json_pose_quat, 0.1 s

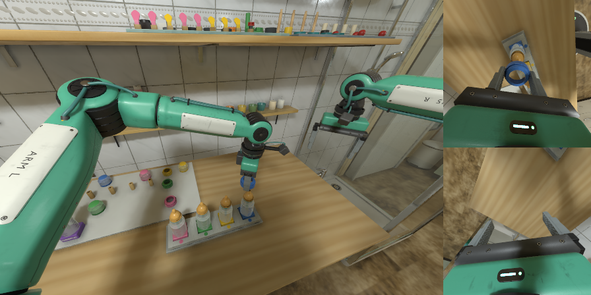R 580 -365 1167, 0 0 -100, 47 88 0, 110. L 518 -83 1070, 0 1 -100, -96 26 1, 52. Base. Camera 144 -1 1459, 83 2 -55, 3 -100 0
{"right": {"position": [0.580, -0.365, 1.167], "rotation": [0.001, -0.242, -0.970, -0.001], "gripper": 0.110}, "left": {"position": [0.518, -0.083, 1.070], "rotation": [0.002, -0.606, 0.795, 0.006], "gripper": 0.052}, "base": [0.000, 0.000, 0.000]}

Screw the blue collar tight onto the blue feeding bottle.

{"right": {"position": [0.581, -0.364, 1.167], "rotation": [0.001, -0.242, -0.970, 0.000]}, "left": {"position": [0.515, -0.093, 1.037], "rotation": [0.001, -0.615, 0.788, 0.001], "gripper": 0.041}}
